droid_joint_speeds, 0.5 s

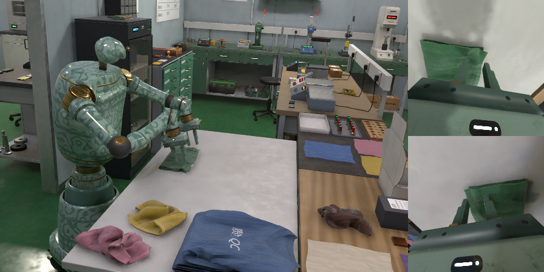R joints 70 27 -63 105 93 -124 17, 539 -114 861, 29 1 -96, -96 1 -29, 33. L joints 71 29 -64 105 93 -122 16, 538 119 860, 28 -1 -96, 96 0 28, 33. Torso joints 250. Base. Camera 989 -1781 1599, -19 92 -34, 97 22 5

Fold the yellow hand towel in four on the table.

[0.48, 0.07, -0.13, -0.01, 0.89, -0.26, 0.30, 0.68, 0.48, 0.07, -0.14, 0.01, 0.89, -0.26, 0.35, 0.67, 0.000, 0.000, 0.000, 0.000]
